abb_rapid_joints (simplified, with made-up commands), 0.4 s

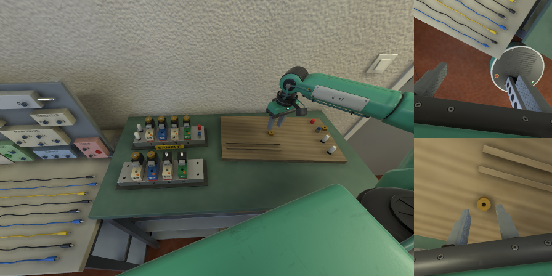R joints 73 79 -78 110 -94 88 27, 491 -470 76, -1 -1 -100, -6 100 -1, 40. L joints 7 99 17 123 111 -104 36, 382 448 290, 0 0 -100, 0 -100 0, 110. Torso joints 618. Base. Head -20 49. Camera 127 -27 557, 62 -23 -75, -34 -94 0
T_ROB_R: MoveAbsJ [73.4,79.0,-77.9,109.8,-94.4,87.8,27.2], v10, fine, tool0;
T_ROB_R: g_MoveTo 40.2;
T_ROB_L: MoveAbsJ [6.7,99.4,16.8,122.7,111.2,-104.1,36.3], v10, fine, tool0;
T_ROB_L: g_MoveTo 110.0;
Set_torso [618.5];
Set_base [0.0,0.0,0.0];
Set_head [-20.0,48.7];

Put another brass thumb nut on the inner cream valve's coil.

T_ROB_R: MoveAbsJ [72.6,78.7,-78.3,109.6,-95.0,86.8,27.3], v20, fine, tool0;
T_ROB_L: MoveAbsJ [6.6,99.5,16.9,122.7,111.2,-104.1,36.3], v10, fine, tool0;
Set_base [0.0,0.1,0.0];
